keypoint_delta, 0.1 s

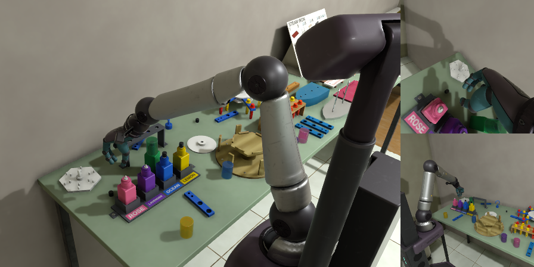R -214 744 929, 2 100 1, -90 1 44, 22, tips 15 28 125, 23 65 125, 6 65 125, -10 40 66, -22 39 60. Base. Camera 880, 3 56 83, 100 -5 0

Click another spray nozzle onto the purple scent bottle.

R477550493506500511489500484t500500500i500500500m500500500r500500500l500500500 B500500500
